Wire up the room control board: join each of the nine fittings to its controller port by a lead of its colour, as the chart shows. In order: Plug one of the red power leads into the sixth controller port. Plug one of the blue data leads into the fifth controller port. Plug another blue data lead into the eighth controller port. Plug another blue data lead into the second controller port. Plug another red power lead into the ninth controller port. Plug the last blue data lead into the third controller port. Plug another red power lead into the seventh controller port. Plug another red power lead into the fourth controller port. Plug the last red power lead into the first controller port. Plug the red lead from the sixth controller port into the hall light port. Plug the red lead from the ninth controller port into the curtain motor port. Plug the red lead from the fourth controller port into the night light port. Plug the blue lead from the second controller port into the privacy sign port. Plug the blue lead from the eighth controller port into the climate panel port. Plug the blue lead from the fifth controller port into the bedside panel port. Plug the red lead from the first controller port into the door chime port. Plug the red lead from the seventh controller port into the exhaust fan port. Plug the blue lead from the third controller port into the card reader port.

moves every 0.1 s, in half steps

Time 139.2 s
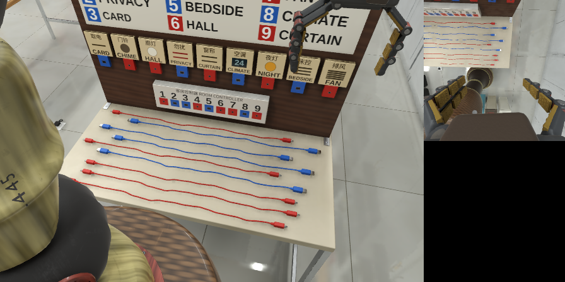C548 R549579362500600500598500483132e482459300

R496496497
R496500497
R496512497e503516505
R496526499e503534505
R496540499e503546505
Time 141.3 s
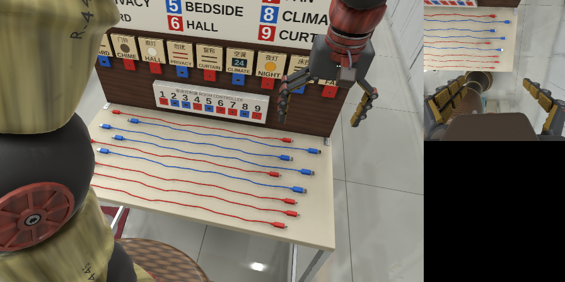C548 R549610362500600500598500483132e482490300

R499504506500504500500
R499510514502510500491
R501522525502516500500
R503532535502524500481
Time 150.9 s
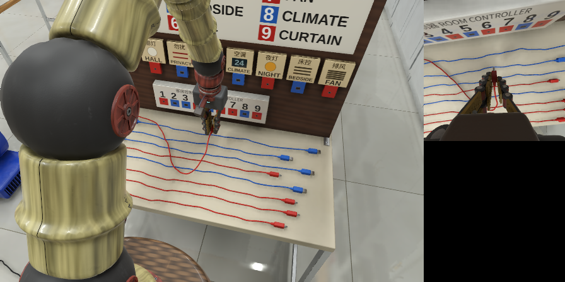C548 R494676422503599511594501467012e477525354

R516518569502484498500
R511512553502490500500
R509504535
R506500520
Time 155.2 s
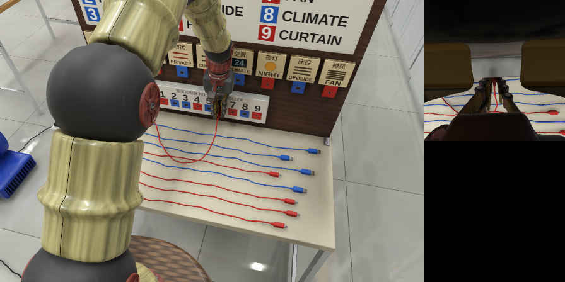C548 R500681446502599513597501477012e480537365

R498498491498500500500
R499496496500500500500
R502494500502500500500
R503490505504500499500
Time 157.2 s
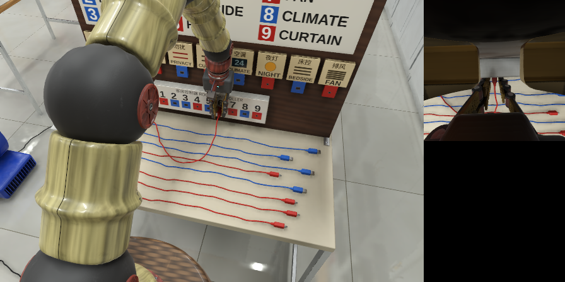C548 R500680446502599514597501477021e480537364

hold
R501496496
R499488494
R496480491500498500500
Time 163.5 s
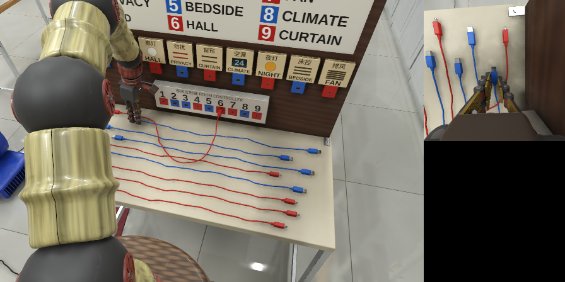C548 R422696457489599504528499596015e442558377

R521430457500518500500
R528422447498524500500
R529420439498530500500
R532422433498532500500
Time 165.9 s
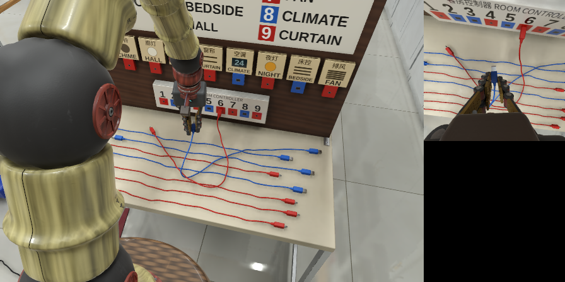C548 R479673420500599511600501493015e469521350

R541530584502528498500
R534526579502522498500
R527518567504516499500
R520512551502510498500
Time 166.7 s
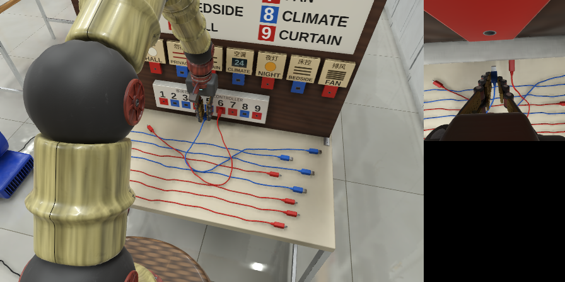C548 R488681443503599511597500475015e473536364

R502496498502500500500
hold
hold
R500496498
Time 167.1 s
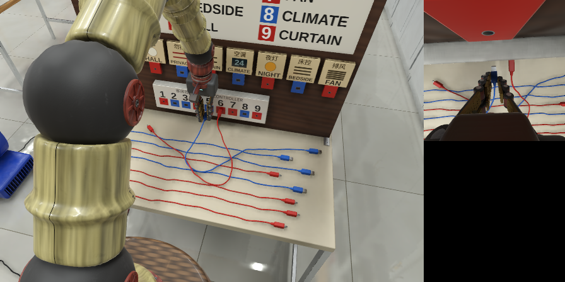C548 R488681443503599512597500475015e473535363

R502496502
R503496507
R505496507
R505498507
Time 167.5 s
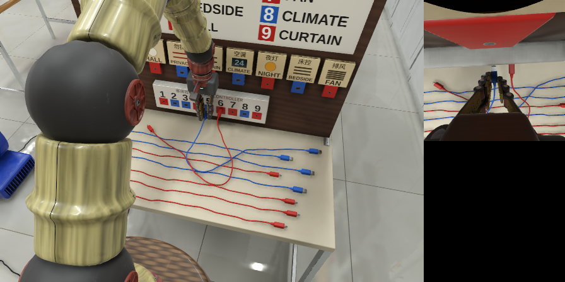C548 R489681444503599511597500475015e473536364

R505496507
R504496509
R504494511
R504496509
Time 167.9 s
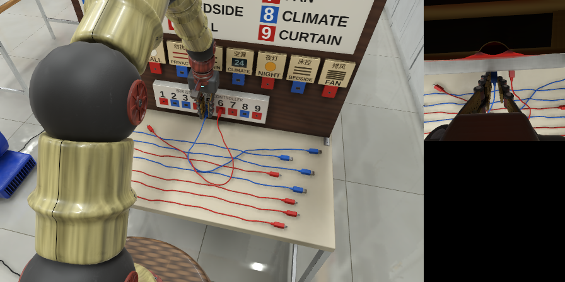C548 R489681446503599511597500475015e474538365

R504494509502500500500
R504494511
R505494515504500499500
R505492515
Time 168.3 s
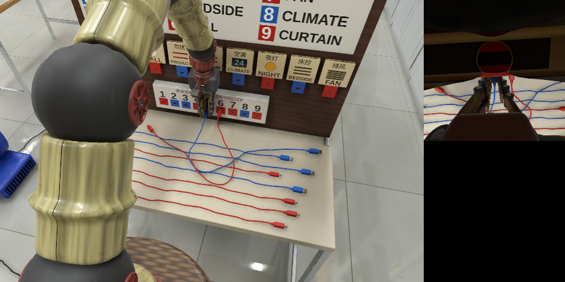C548 R489681448503599511597500475015e474539366

R506490518506500499500
R506490520
R508488522
R505488517507500497500
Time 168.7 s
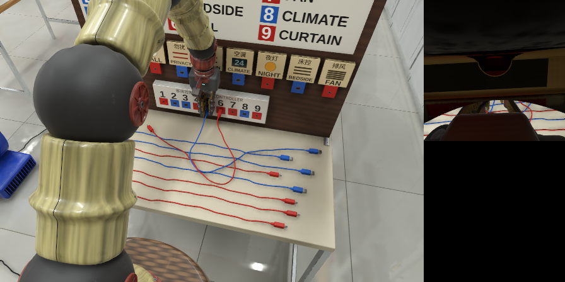C548 R490681449503599511597500475015e474540367

hold
R505490513506500499500
R504492509504500501500
R503494505502500500500
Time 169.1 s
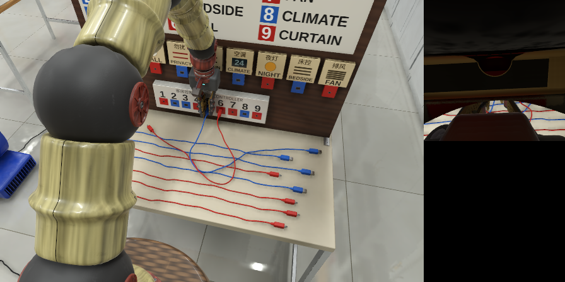C548 R490681449503599511597500475015e474540367

R502496500
R501498496500500500500
R499500494
hold
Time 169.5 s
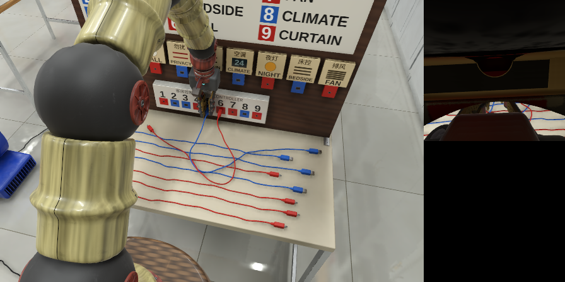C548 R490681449503599511597500475015e474539366

hold
R501496496500500500500
hold
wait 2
R501496496500500500510
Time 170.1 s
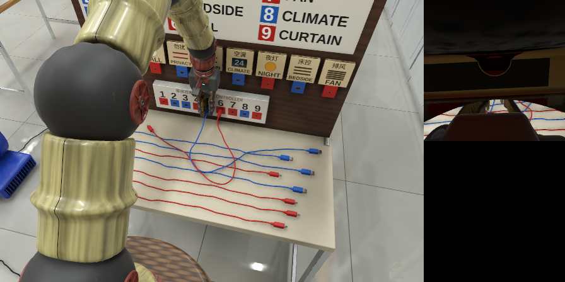C548 R490681449503599511597500475015e474539366

R501496496500500500508
hold
hold
hold
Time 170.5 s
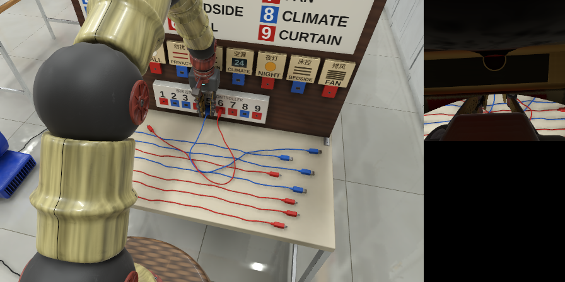C548 R490681449503599511597500475025e474539366

hold
R501494496
R499490494
R501482488498502500500
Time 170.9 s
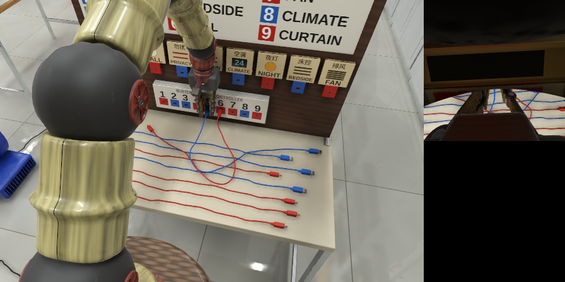C548 R489680448503599511597500475023e474538366

R503474478498506500500
R507468469500514500500
R509468457500522500500
R515470448500528502500
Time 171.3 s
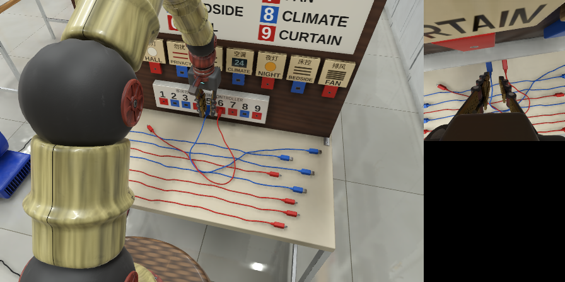C548 R491674441504599510593500463023e474532361

R522478445500532500500
R532484447500536500500
R542492454500538500500
R553494464500538500500
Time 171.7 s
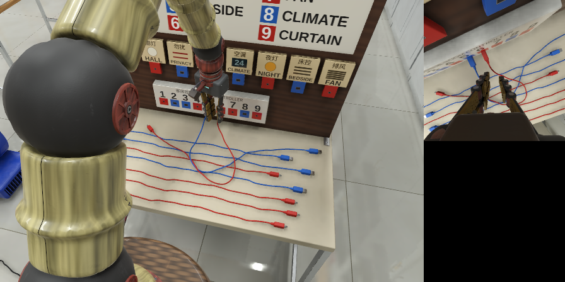C548 R498672431507599510580500440023e476526355

R559500472498538500500
R565500475500538500500
R566502477500538500500
R569500476500536498500
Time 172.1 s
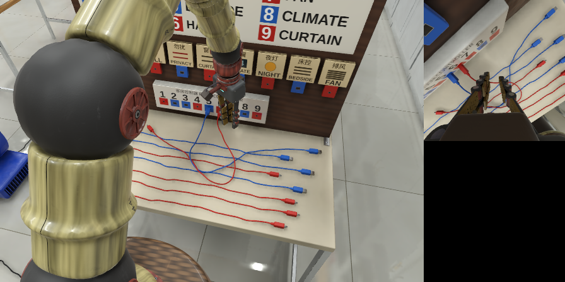C548 R512672426509599507560501420023e482526353

R569500476500536498500
R566502477500538498500
R564502477500538500500
R564502477498538500500
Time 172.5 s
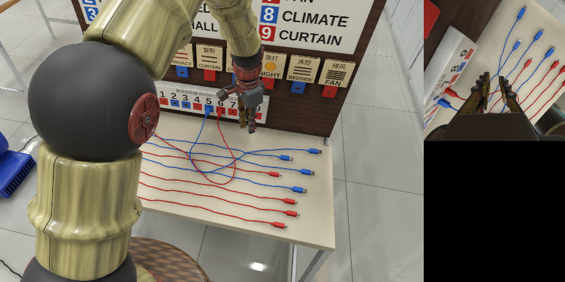C548 R524673422510599505539501408023e489528352

R566500477500538498500
R564502477500536498500
R563508474500536498500
R560514478500538498500
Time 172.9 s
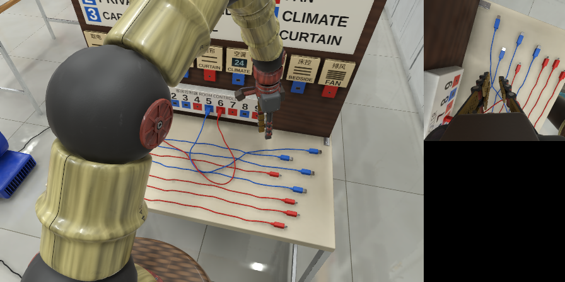C548 R540675417511599501509500400023e497531351

R557520479500538498500
R552530478500536498500
R543540480500532498500
R536546483500526498500
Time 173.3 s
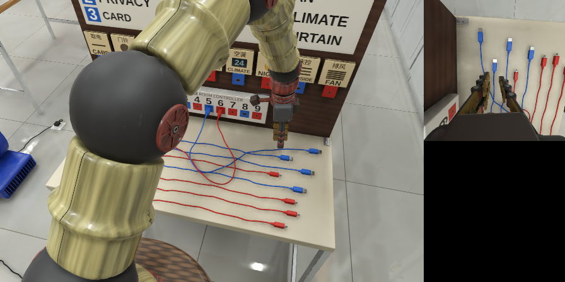C548 R551683413512599498484500401023e504537352

R525546487500520498500
R514542491500512498500
R503532495500506498500
R498520498
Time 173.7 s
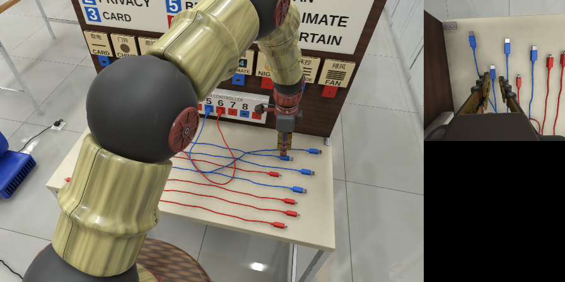C548 R554692412512599497476500403023e508545354

hold
R498498500
hold
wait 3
R496496499
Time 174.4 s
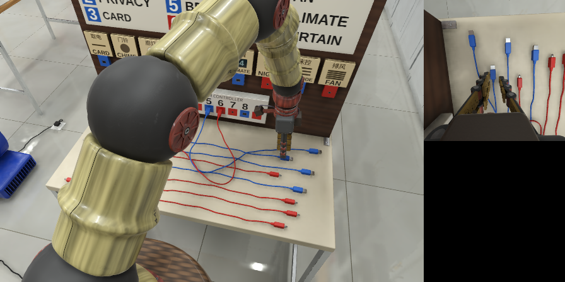C548 R554693412512599497476500403023e508546355

hold
hold
hold
R498500500
R498506500
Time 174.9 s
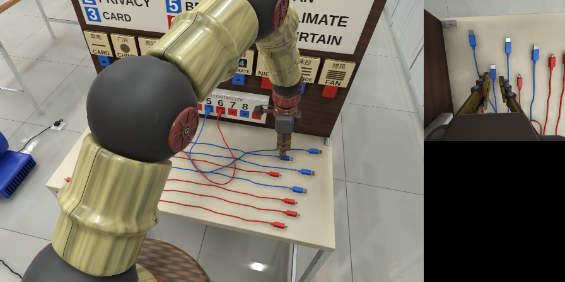C548 R554693412512599497476500403023e508546355

R500514502
R500520502500502500500
R498522502
R498520500
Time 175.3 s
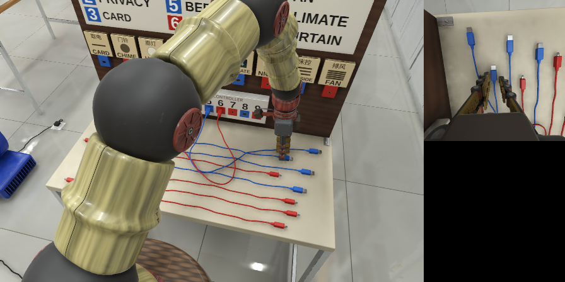C548 R554698413512599497475500403023e509550357

R498512500500500500500
R498508498
hold
hold
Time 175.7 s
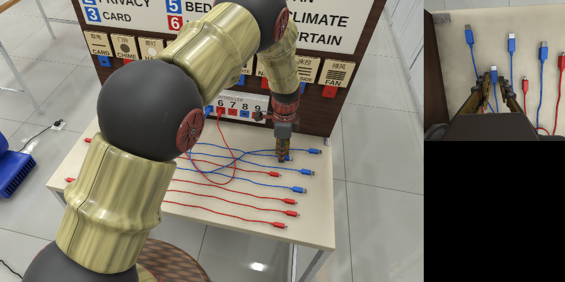C548 R554700413512599497475500403023e509552357

hold
R498496498500500500477
hold
hold
hold
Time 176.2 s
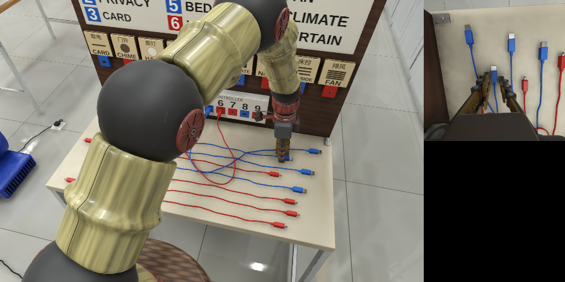C548 R554700413511599497475500403023e509552357

hold
hold
hold
hold
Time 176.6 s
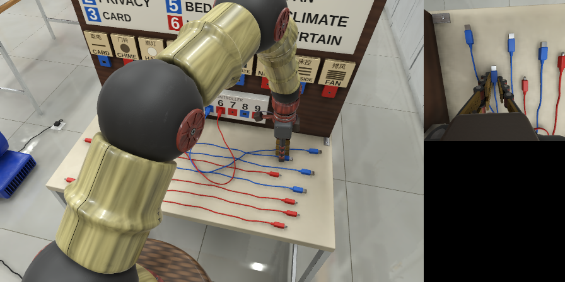C548 R554700413512599497475500403016e509552357

hold
hold
hold
hold
R496488499
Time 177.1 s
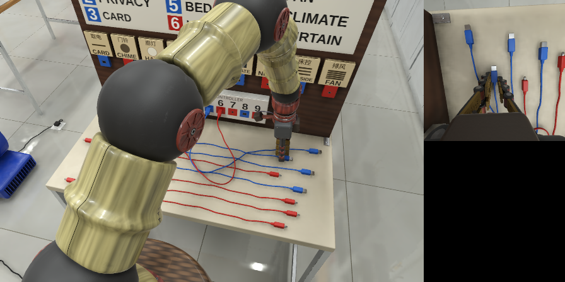C548 R554700413512599497475500403015e509552357

R494480501500498500500
R490468500500492500500
R488462499500486500500
R485454503500478500500
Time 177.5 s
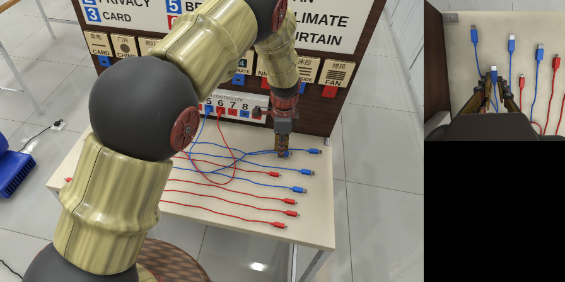C548 R552694414512599498482500402015e507547356

R483452503500472500500
R483452503500466500500
R481456502500462500500
R475460503500462500500
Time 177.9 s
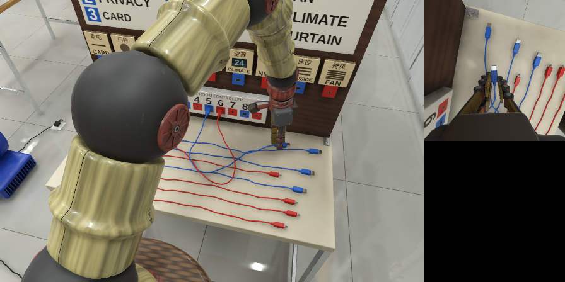C548 R549685414512599501508500400015e504539353

R469466502498462502500
R463472502498462502500
R459478502500462500500
R455480499500462500500
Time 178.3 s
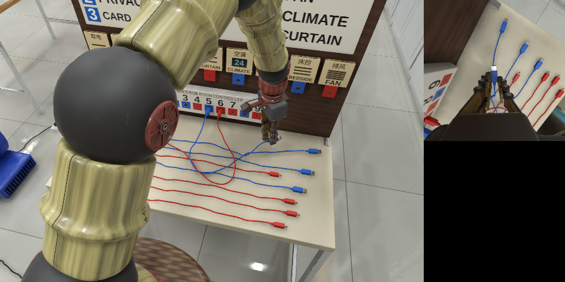C548 R541680415512599504536500407015e500534351

R453480498500462500500
R453480500500464502500
R455482501500464502500
R455482501500462502500
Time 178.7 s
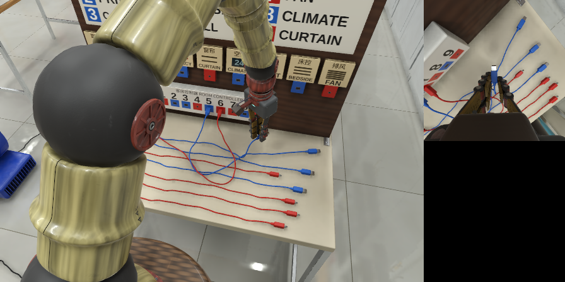C548 R533677415510599507557500418015e495529349

R455482501500462500500
R457484501500462500500
R460486506500462502500
R467494513500462502500
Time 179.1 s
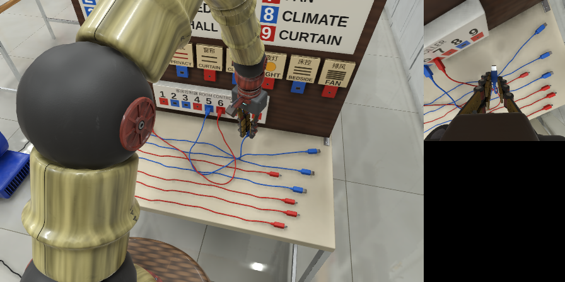C548 R523674416507599509580500440015e490525348

R475500521500462500500
R480510528500462500500
R485516534502464500500
R492516539502468502500
